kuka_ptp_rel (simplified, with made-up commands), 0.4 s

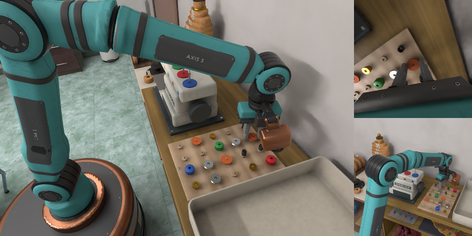R joints 28 15 97 0 68 93, 700 -339 23, 0 0 -100, 86 -51 0, 32. Camera 300 -634 530, 32 67 -67, 87 -49 -8

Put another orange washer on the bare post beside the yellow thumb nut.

PTP_REL {A1 -1.18, A2 -3.01, A3 -3.75, A4 0.00, A5 6.89, A6 -8.00}
GRIP(0.0)
